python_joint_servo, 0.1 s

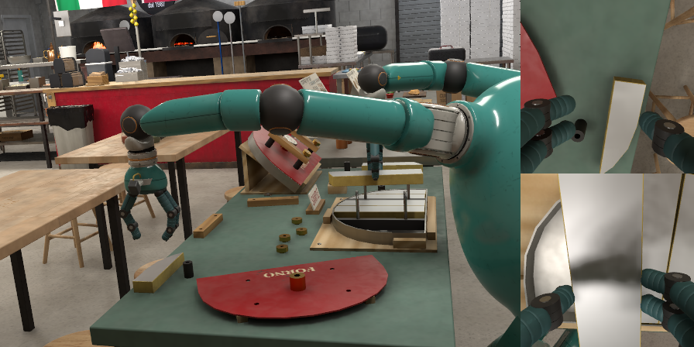R joints 123 16 -70 89 -80 94 -41, 356 151 153, 0 0 -100, 78 -62 0, 50, tips 0 -34 145, 12 33 147, -12 33 146. L joints 109 107 -109 47 -63 85 11, 350 756 129, 0 0 -100, 63 78 0, 51, tips 0 35 146, 12 -33 147, -12 -34 147. Torso joints 421. Base. Camera -861 1121 522, 86 -45 -22, -48 -87 -8
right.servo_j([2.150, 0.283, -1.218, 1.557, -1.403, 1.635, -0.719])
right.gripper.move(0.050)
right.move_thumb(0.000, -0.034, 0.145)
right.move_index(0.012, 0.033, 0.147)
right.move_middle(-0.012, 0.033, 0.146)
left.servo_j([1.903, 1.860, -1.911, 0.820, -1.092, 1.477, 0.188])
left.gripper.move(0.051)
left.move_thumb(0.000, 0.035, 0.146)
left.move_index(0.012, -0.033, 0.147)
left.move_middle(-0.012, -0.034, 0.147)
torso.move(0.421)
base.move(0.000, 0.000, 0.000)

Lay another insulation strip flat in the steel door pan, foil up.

right.servo_j([2.149, 0.286, -1.217, 1.559, -1.402, 1.636, -0.720])
right.gripper.move(0.035)
right.move_thumb(0.000, -0.021, 0.143)
right.move_index(0.012, 0.023, 0.145)
right.move_middle(-0.012, 0.023, 0.145)
left.servo_j([1.908, 1.865, -1.908, 0.831, -1.101, 1.477, 0.197])
base.move(-0.008, 0.019, -0.068)
